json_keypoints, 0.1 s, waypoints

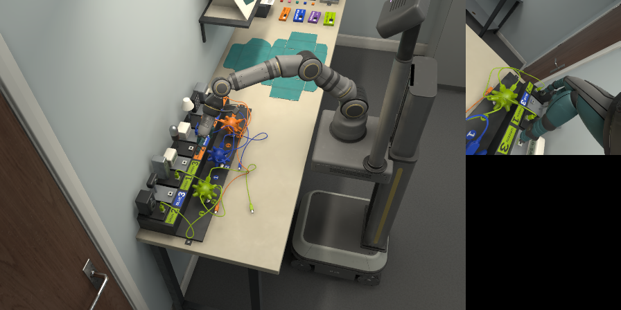R 546 338 252, 18 8 -98, 19 98 12, 61, tips 13 -10 103, 13 89 104, 5 37 63. Base. Camera 70 1337 1491, 22 -60 -77, -96 -27 -7
{"arm": {"points": [524.5, 328.4, 369.8, 538.7, 298.7, 247.6, 554.0, 377.3, 256.9], "thumb": [12.7, -10.4, 103.0], "index": [13.2, 88.7, 103.6], "middle": [5.0, 36.9, 62.6]}, "base": [0.0, 0.0, 0.000]}

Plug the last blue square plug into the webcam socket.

{"arm": {"points": [522.3, 327.9, 371.4, 537.0, 297.8, 249.3, 551.8, 376.6, 258.3], "thumb": [13.3, -10.7, 103.5], "index": [13.3, 88.8, 103.6], "middle": [5.0, 36.9, 62.7]}, "base": [-78.7, -30.7, -0.001]}
